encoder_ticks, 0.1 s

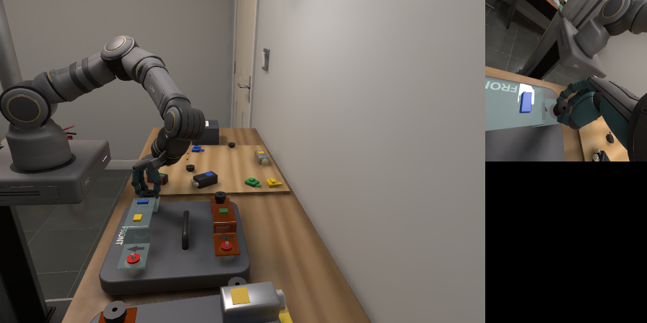R joints -13 61 -65 89 42 103 156, 361 -176 74, -1 0 -100, -78 62 1, 14, tips 6 24 103, 24 49 104, 2 53 105. Torso joints 578. Base. Camera 484 -785 424, 14 91 -40, 99 -13 5
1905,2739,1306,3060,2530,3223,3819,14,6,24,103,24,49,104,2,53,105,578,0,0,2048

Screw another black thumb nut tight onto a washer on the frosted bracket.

1897,2735,1302,3067,2526,3215,3810,0,11,34,100,22,42,101,3,47,103,578,0,0,2048
